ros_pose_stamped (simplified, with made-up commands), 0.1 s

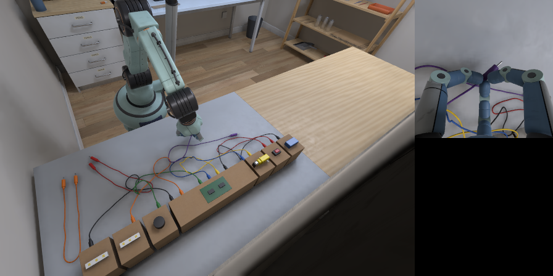R 446 61 38, -23 27 -94, 33 93 18, 7, tips 0 -10 132, 13 8 131, -7 5 133. Base. Camera 885 -190 636, -50 38 -78, 54 84 6
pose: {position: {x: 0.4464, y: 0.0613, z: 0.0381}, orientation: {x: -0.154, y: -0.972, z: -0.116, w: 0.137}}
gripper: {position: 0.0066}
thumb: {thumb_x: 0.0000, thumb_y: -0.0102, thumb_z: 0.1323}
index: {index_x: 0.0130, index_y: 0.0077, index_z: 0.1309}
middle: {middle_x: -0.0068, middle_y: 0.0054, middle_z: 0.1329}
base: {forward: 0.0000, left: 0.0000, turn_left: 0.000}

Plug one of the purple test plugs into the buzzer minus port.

pose: {position: {x: 0.4464, y: 0.0613, z: 0.0443}, orientation: {x: -0.154, y: -0.972, z: -0.116, w: 0.137}}
gripper: {position: 0.0000}
thumb: {thumb_x: 0.0000, thumb_y: -0.0080, thumb_z: 0.1306}
index: {index_x: 0.0130, index_y: 0.0075, index_z: 0.1305}
middle: {middle_x: -0.0038, middle_y: 0.0023, middle_z: 0.1297}
base: {forward: 0.0002, left: 0.0000, turn_left: 0.000}
